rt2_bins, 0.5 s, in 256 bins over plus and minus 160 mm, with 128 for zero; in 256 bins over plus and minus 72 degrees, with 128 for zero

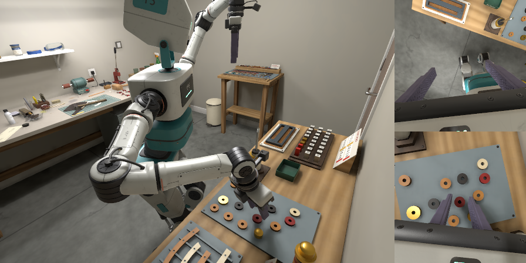R 460 -357 48, 27 26 -93, 69 -72 0, 42. L 337 160 439, 0 0 -100, 0 -100 0, 128. Base. Camera 389 -832 604, -22 85 -49, 97 22 -5

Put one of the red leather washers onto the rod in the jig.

0 129 127 116 128 128 128 172 128 128 128 128 128 128 0 128 128 128
